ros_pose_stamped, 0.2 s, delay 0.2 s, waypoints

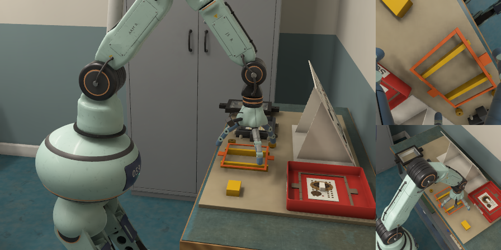R 438 23 72, 1 0 -100, -33 94 0, 142, tips 0 -102 133, 89 51 133, -88 51 134. Base. Camera 509 -1284 617, -19 92 -33, 98 20 1
pose: {position: {x: 0.4380, y: 0.0229, z: 0.0722}, orientation: {x: -0.167, y: 0.986, z: 0.002, w: 0.003}}
gripper: {position: 0.1421}
thumb: {thumb_x: 0.0000, thumb_y: -0.1022, thumb_z: 0.1327}
index: {index_x: 0.0886, index_y: 0.0511, index_z: 0.1334}
middle: {middle_x: -0.0879, middle_y: 0.0506, middle_z: 0.1338}
base: {forward: 0.0000, left: 0.0000, turn_left: 0.000}

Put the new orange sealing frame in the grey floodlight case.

pose: {position: {x: 0.4374, y: 0.0234, z: 0.0319}, orientation: {x: -0.163, y: 0.987, z: 0.001, w: 0.004}}
thumb: {thumb_x: 0.0000, thumb_y: -0.1021, thumb_z: 0.1327}
index: {index_x: 0.0890, index_y: 0.0510, index_z: 0.1340}
middle: {middle_x: -0.0885, middle_y: 0.0509, middle_z: 0.1332}
base: {forward: -0.0006, left: 0.0003, turn_left: 0.000}
